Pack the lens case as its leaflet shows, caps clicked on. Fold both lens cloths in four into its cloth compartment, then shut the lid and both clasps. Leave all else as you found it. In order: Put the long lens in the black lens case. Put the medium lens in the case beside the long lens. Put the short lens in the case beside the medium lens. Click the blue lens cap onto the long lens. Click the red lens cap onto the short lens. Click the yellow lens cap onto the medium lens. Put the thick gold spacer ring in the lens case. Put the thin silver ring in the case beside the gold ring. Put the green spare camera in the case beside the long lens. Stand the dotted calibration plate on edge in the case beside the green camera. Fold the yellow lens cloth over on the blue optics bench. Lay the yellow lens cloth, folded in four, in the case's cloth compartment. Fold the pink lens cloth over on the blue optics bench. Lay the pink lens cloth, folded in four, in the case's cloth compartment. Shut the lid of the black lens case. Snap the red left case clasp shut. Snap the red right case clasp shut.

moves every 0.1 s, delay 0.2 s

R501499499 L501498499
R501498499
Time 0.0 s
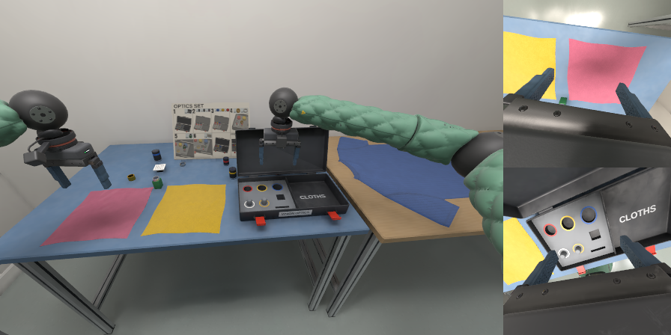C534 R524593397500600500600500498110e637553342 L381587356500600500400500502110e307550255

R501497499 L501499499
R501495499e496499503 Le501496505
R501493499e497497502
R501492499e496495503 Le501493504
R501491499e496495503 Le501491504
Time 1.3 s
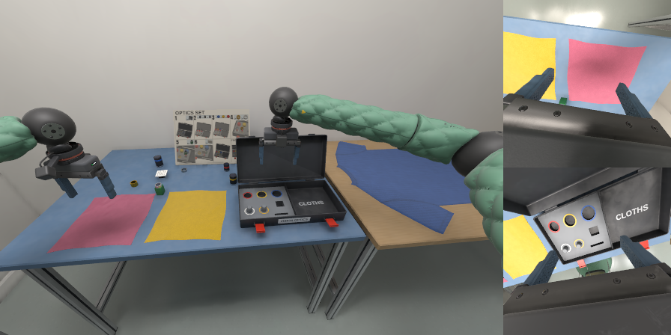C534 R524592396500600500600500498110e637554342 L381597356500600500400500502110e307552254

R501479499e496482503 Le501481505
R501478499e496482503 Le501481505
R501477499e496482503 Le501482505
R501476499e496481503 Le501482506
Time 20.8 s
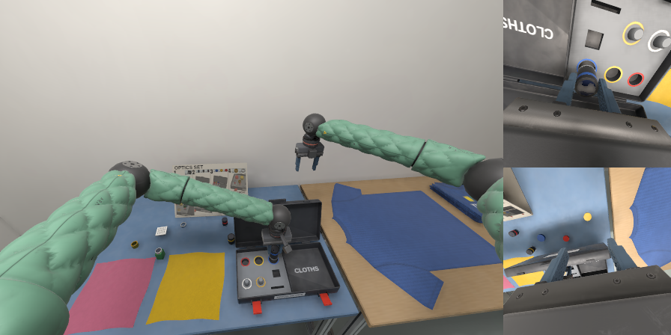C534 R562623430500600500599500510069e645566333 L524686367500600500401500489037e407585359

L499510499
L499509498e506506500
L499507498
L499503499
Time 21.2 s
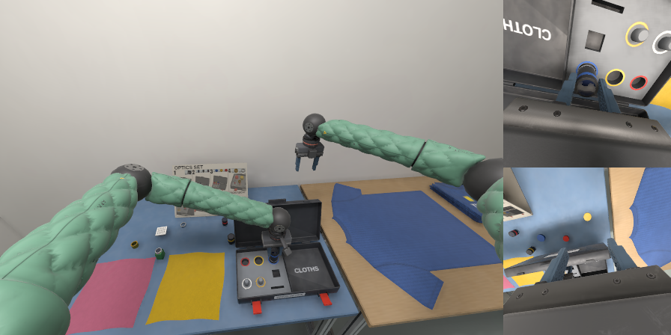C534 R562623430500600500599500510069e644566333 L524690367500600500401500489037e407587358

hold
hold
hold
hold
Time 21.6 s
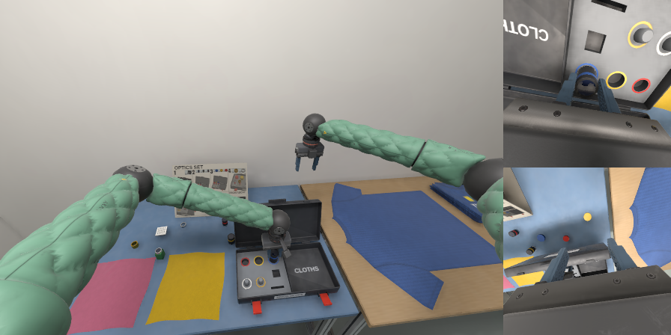C534 R562623430500600500599500510069e644566333 L524693366500600500401500489037e408588358

L500500499
L500502499
L499503498
L499504499
L499505499
L499505499
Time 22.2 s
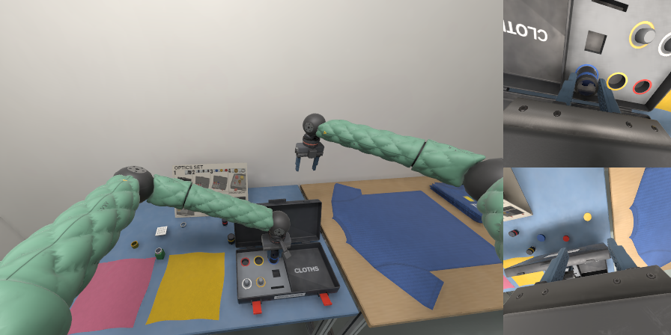C534 R562623430500600500599500510069e644566333 L524694366500600500401500489037e408589358

L499504499
hold
L499500499
hold
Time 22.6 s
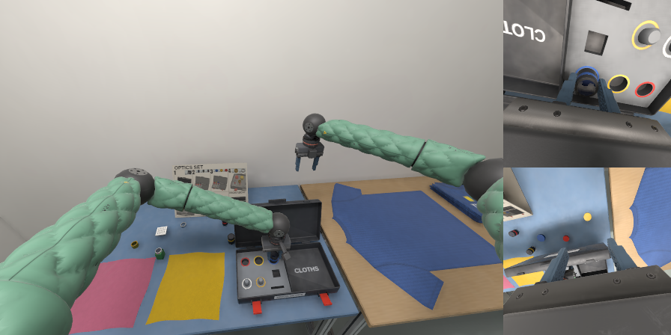C534 R562623430500600500599500510069e644566333 L524697366500600500401500489037e409590358

hold
L499500499500500500515
hold
hold
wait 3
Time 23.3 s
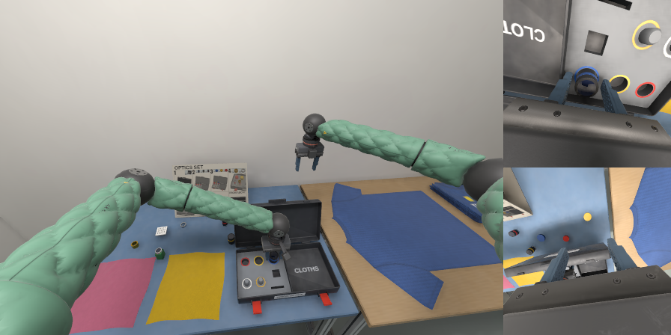C534 R562623430500600500599500510069e644566333 L524697367500600500401500489052e409591358

hold
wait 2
L499489499
L498478499500500500503
L493467499501502499500e491483502
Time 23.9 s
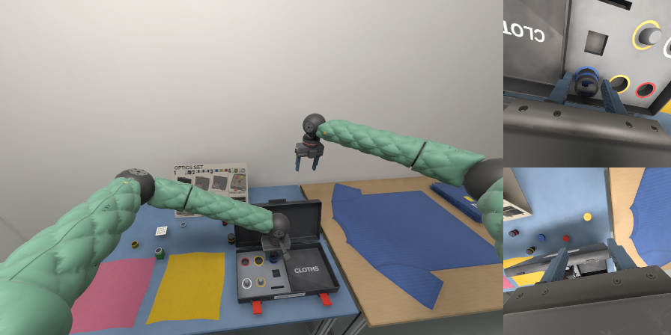C534 R562623430500600500599500510069e644566333 L524697366500600500401500489052e409591358

L487463498501504499500e487477502
L476471497502509500500
L466483496502514500500
L459492496503517500500
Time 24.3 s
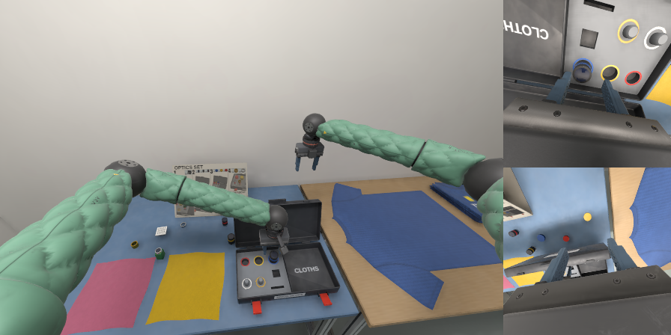C534 R562623430500600500599500510069e644566333 L521684366501600501400501493055e404583358

L458494496503517500500e467488490
L458495495503517500500e466486489
L460494497503517499500e466488487
L461496498503518499500e467489486
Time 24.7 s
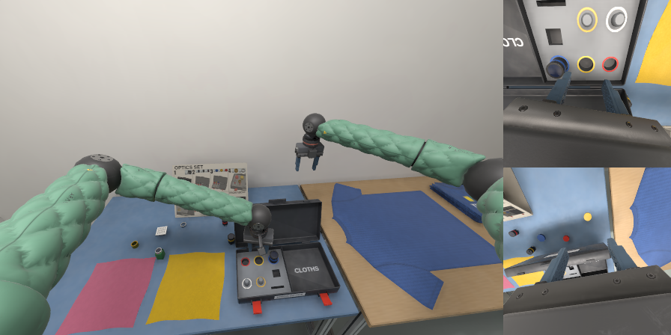C534 R562623430500600500599500510069e645566333 L505681365502600505401501517055e390577355

L465496502503518498500
L471498503503517498500
L476500505504516497500
L479500506504517496500
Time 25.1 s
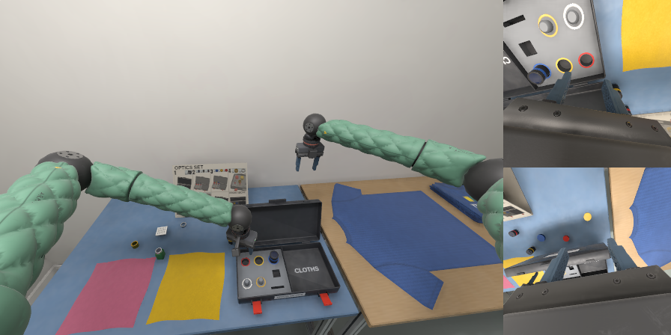C534 R562623430500600500599500510069e645566333 L490680365506599509409501541055e375571349

L479500507504517496500e480494488
L479500508504517496500e483493489
L479500508504517496503
L479501507503516496500
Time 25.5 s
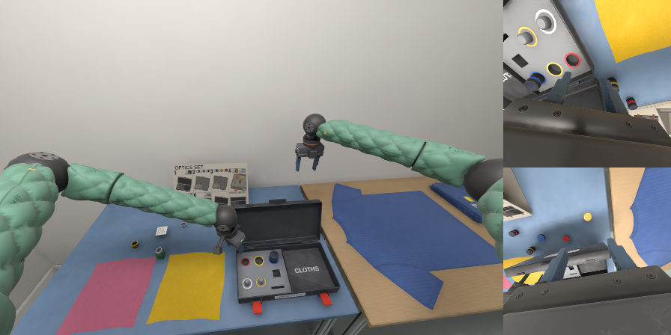C534 R562623430500600500599500510069e645566333 L482680368513598512421503562055e365568343

L479500507503516496500
L479500507504516497500
L479500507504517497500
L482500507504517496500e490493492
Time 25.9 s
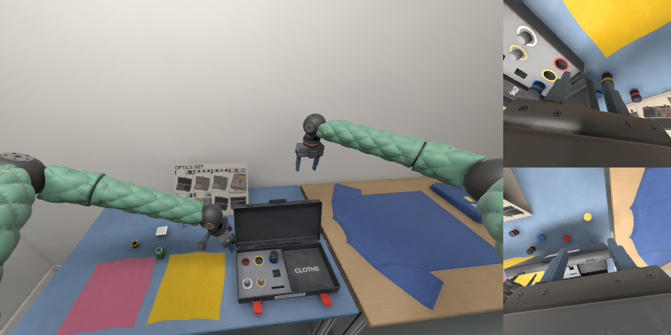C534 R562623430500600500599500510069e645566333 L473681372522597513438504578058e356566337

L483501507504517496500
L487502510504517496500
L491503513503516496500e496507496
L498505519502517496500e503517501
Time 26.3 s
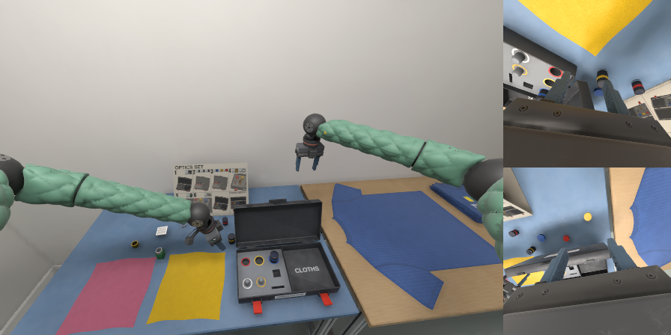C534 R562623430500600500599500510069e645566333 L466682375530595512459501591058e350562332

L505508524501517496500e510517508
L512510529501517495500
L514509530501516495500
L512507522501512497500
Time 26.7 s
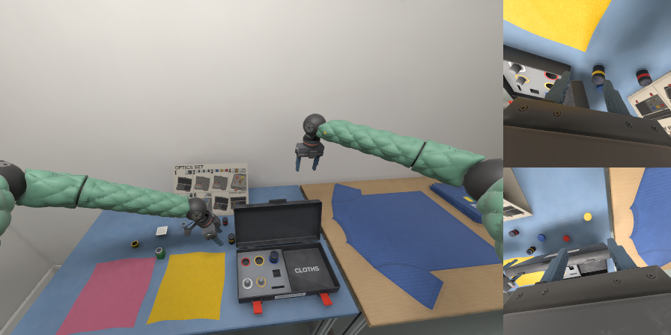C534 R562623431500600500599500510069e646566333 L466685384538592506482501598058e349566331

L508504513501508498500
hold
L501499500500502499500
hold
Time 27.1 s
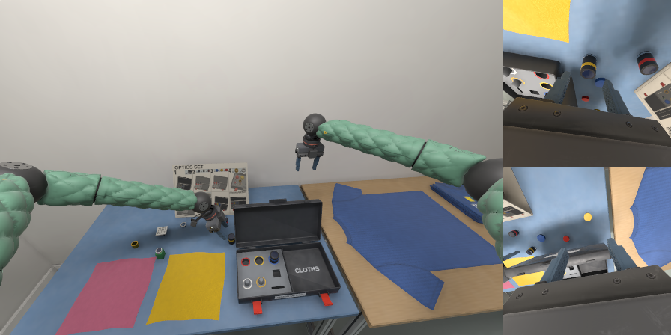C534 R562623430500600500599500510069e645566333 L470688392542591501497500600058e354571334

hold
L502503500
L504508500501499501497e513507509
L506514500e515510510
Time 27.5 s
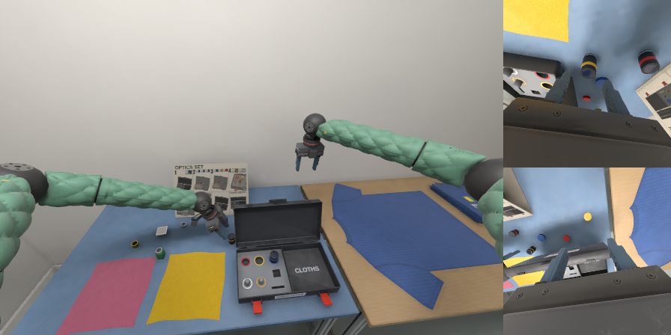C534 R562623430500600500599500510069e646566333 L470688393543590500498501600058e355571335

L508517499e516514510
L508520499e516518509
L509519499501500500497e518518510
L506514500
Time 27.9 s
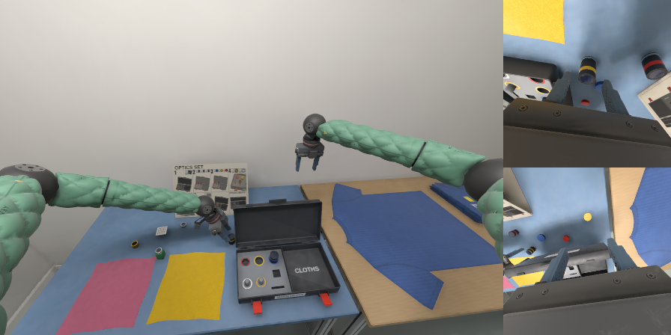C534 R562623430500600500599500510069e645566333 L473694393542591501498500600055e358574337

L504509499
L502503499
hold
L500499499
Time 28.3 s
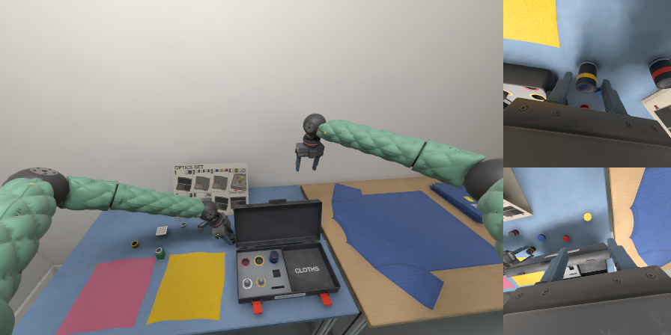C534 R562623430500600500599500510069e645566333 L475700393542591501498499600052e361578339

hold
L500499499500500500470
hold
hold
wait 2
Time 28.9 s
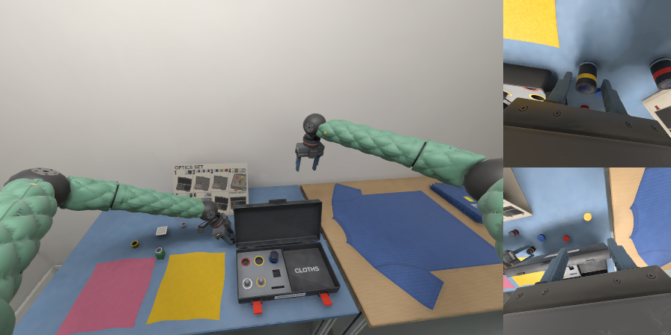C534 R562623430500600500599500510069e645566333 L475701394542591501498500600046e362578339

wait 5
L500498498
hold
hold
hold
L496489498
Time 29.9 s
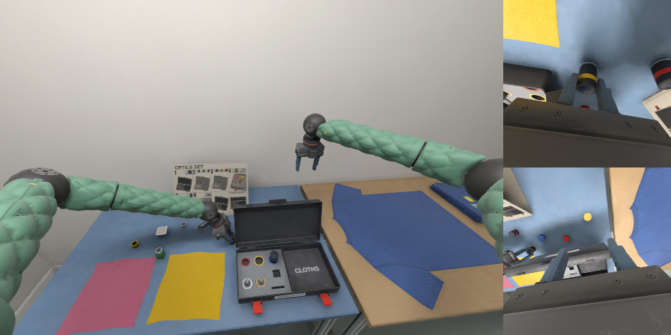C534 R562623430500600500599500510069e645566333 L475701393542591501498500600033e362578339

L490479498
L484466497e486486492
L480459494e482481489
L483462491500496500500e483481489
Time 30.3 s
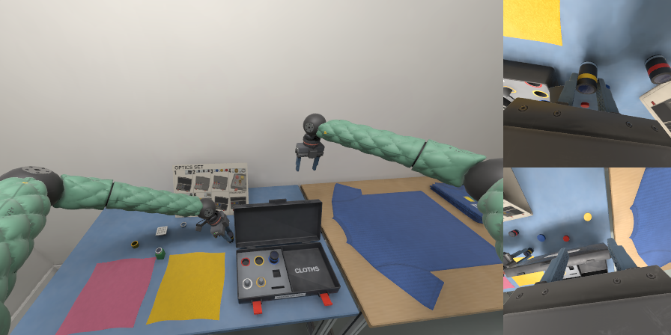C534 R562623430500600500599500510069e645566333 L473695393542591502498499600033e359576338

L488471487500491500500
L494481485500487500500
L498487485499484500500
L500492484499482500500
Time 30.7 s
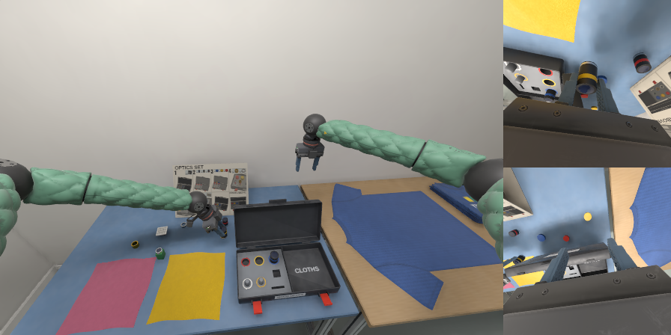C534 R562623430500600500599500510069e646567333 L467682389542591505489499599033e351567332

L501492483500482500500e498499498
L501493481500483500500
L501493480500483500500
L501495480500482500500
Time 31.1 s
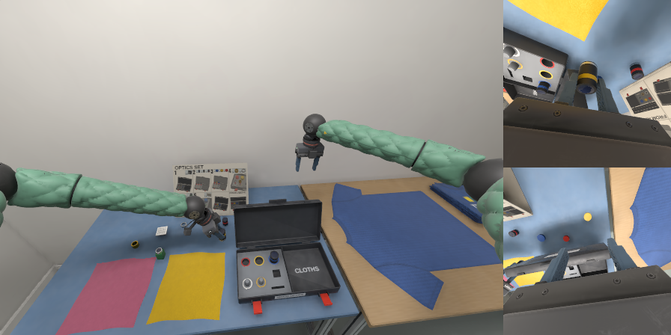C534 R562623430500600500599500510069e645566333 L467679383539591515465500594033e346564328

L502495481500482500500
L504495483500482500500
L506495484500482500500e504516501
L509497486500482500500e508516505
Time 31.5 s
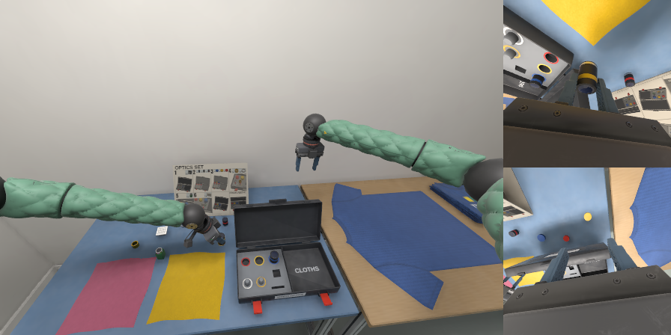C534 R562623430500600500599500510069e646566333 L467677376534591524443500582033e343568324

L512497487500482500500e510518507
L516498488500482500500e515519511
L519499489501482500500e518520514
L522499492501482500500e524520518
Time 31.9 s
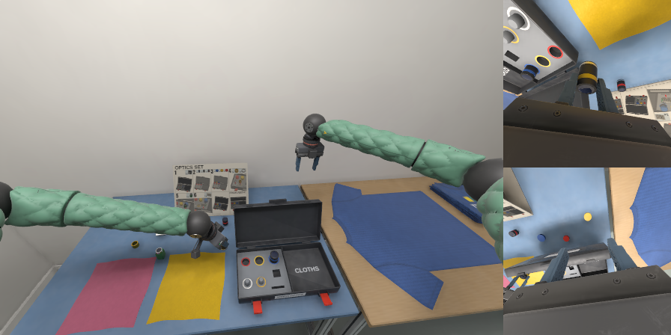C534 R562623431500600500599500510069e645566333 L471676371527591532424500564033e343575324

L524501493500482500500
L525501495500482500500
L526502494500482500500
L525501494500482500500
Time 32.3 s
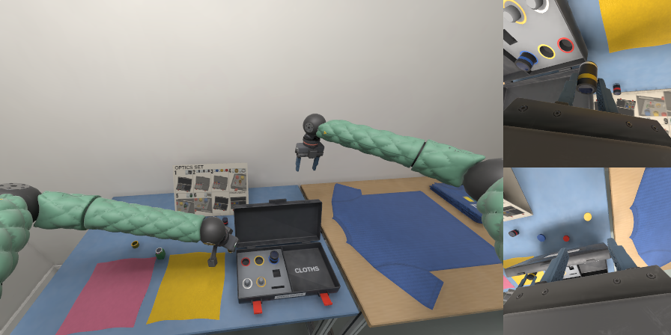C534 R562623431500600500599500510069e645567333 L480676368518591538410500543033e351583330

L525501494500482500500e536520520
L525501494501482500500e536519519
L525501494501482500500e539519518
L524502494500482500500
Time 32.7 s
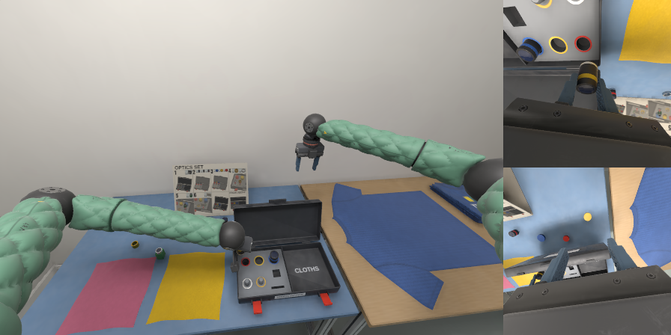C534 R562623430500600500599500510069e645566333 L490677366508591541402500518033e363592337

L524504495500483500500
L526514498500487500500
L527521502500493500500
L521521502500497500500e528516506
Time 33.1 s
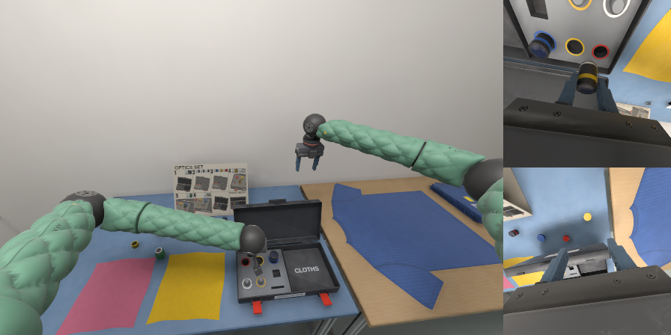C534 R562623430500600500599500510069e645566333 L500680364497591542400500493033e377600343

L513515502
L505507501
hold
hold
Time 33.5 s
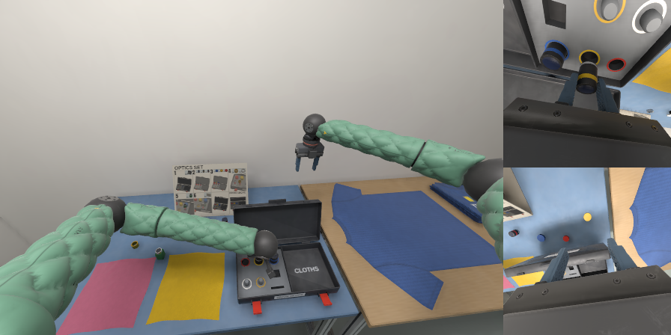C534 R562624430500600500599500510069e644567333 L508688366495591541401499489033e388607345

hold
L500500499
L500502499
L499504498
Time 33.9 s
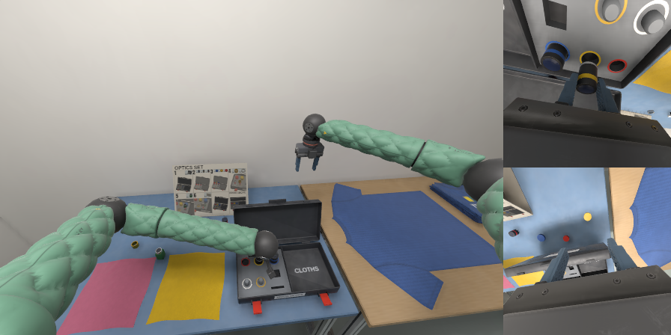C534 R562623430500600500599500510069e645567333 L508688366495591541401500489033e389608345

L498505498
L498507498501500500500
L499507498
L499507498
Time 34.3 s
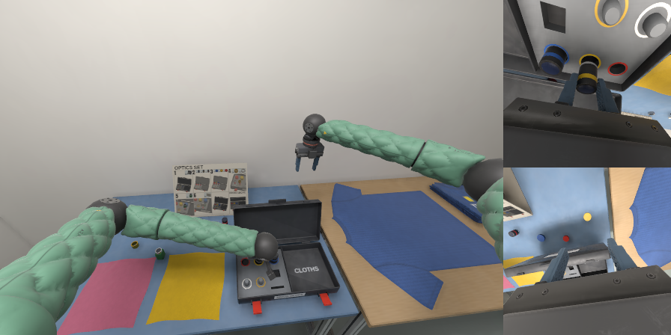C534 R562623430500600500599500510069e645567333 L508691366495591541401500489033e388609345

L499507499
L499505499
L499502499
hold
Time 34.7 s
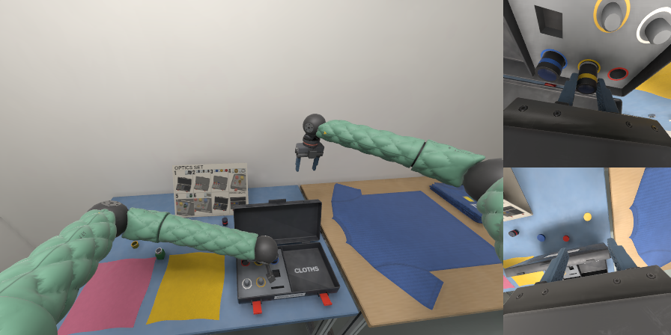C534 R562623430500600500599500510069e645567333 L508694366495591542401500489033e389611344

hold
L499499498
L499498498
L499497498
Le503497503
hold
L499499499
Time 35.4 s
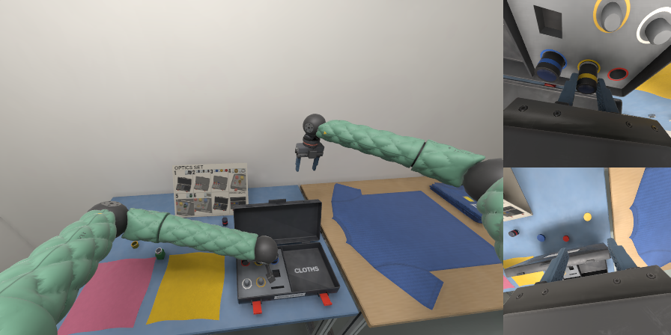C534 R562623430500600500599500510069e645567333 L508694365495591542401500489033e389612344

L498501499
L498502499
L498503499
L499504499
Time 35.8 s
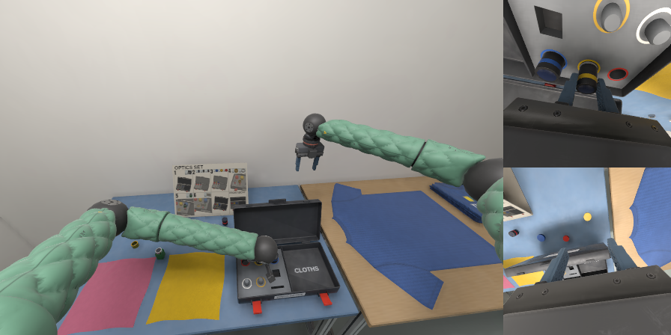C534 R562623430500600500599500510069e645566333 L508694366495591542401500489033e389611344

hold
hold
L498501499
L498498499
L498496499
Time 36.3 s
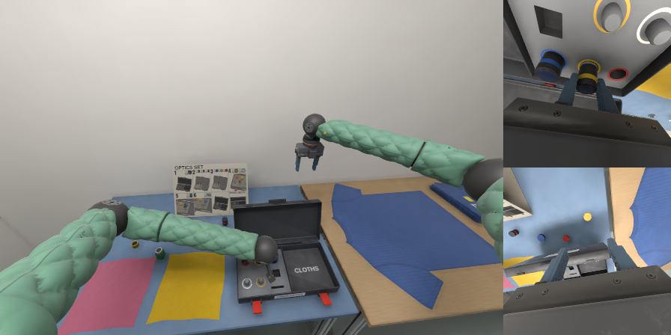C534 R562623431500600500599500510069e645567334 L508694366495590542401500489033e389611345

L499494499
hold
hold
hold
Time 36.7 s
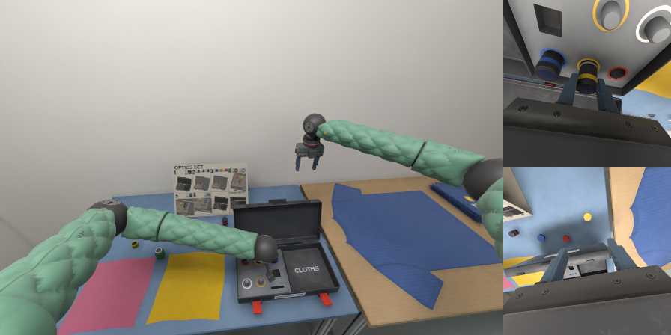C534 R562623430500600500599500510069e645566333 L508693366495591542401500489033e389610344

L499499499
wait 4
L499498499500499500500
hold
hold
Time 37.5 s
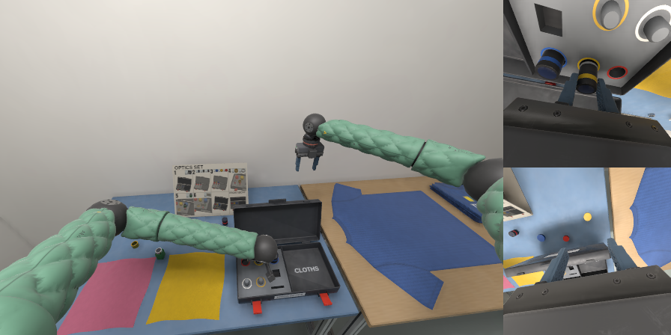C534 R562623430500600500599500510069e645566333 L508693366495591542401500489033e389610344

L499499499
L499501499
L499502499
L499502499
L499502499
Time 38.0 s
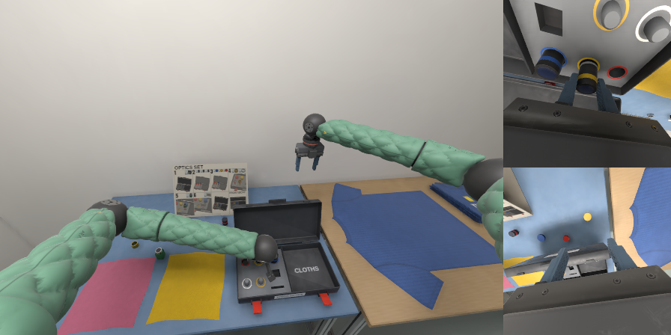C534 R562623430500600500599500510069e645566333 L507693366495591542401499488033e389611344

L499502499
L499502499
hold
L499501498
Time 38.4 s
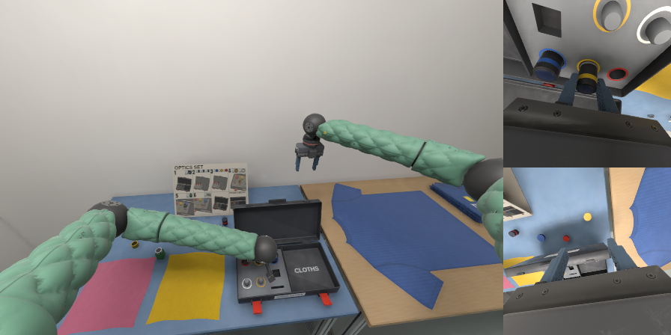C534 R562623430500600500599500510069e645566333 L507694366495591542401499488033e389611344

hold
hold
L499500498
L499502498
L500504498
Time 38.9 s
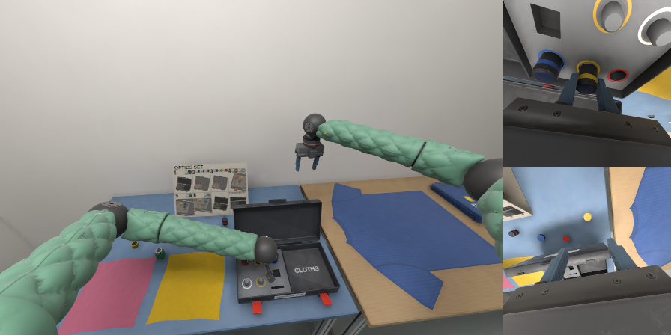C534 R562623430500600500599500510069e645566333 L507695366495590542401500488033e389612344

L500505498e504501501
L499505498e504501501
L499505498e502502500
L499504498e503503500
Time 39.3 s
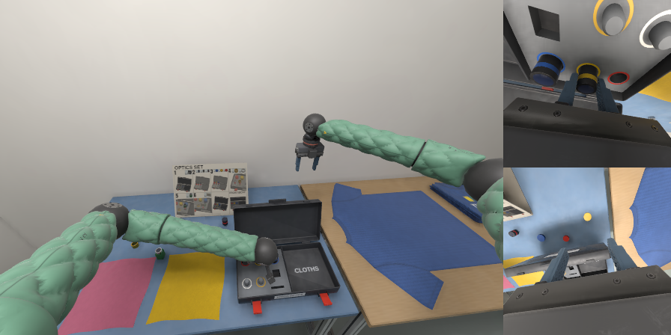C534 R562623430500600500599500510069e645566333 L508697366495590542401499488033e390613343

L500502498
hold
hold
L499500498499500500513
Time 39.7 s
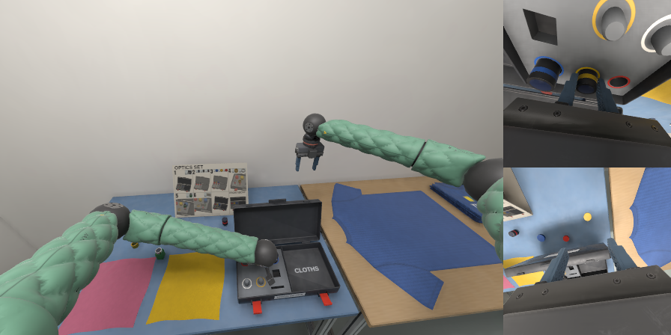C534 R562623430500600500599500510069e645566333 L508699366494590543401499488033e390613343

hold
hold
hold
hold
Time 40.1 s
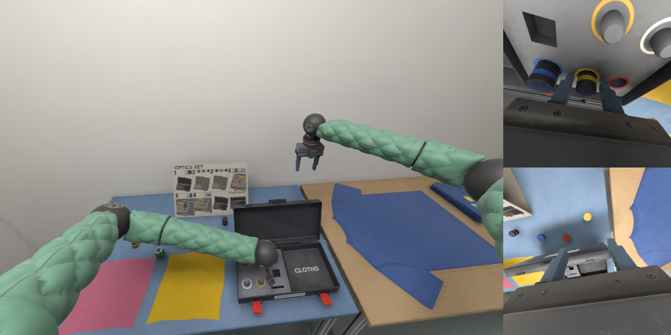C534 R562623430500600500599500510069e645566333 L507699366494591542401499488046e390613343

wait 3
L499499499
hold
hold
L499489496
L498479494500501499503
L492469492499501499500e489484502
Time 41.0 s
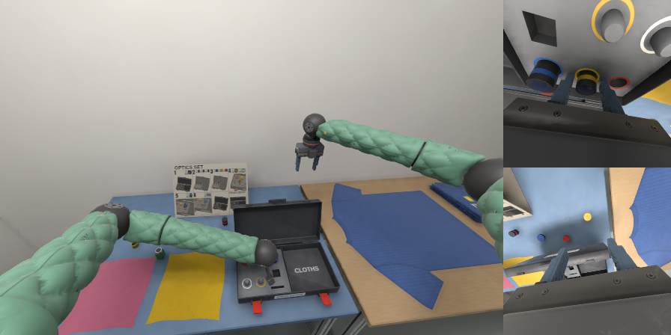C534 R562623430500600500599500510069e645566333 L507699366494591542401499488046e390613343

L483465491497502500500e480478501
L470472495495503500500e469477495
L459485500493504499500e459480487
L452492503492504499500e456479483
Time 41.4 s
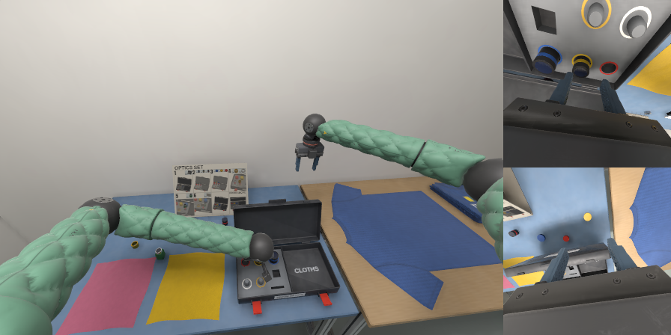C534 R562623430500600500599500510069e644566333 L503687363496592540400500491049e385607344

L451493504492504499503e456478481
L452493504492504500500
L453493505492503500500
L454493508491503500500
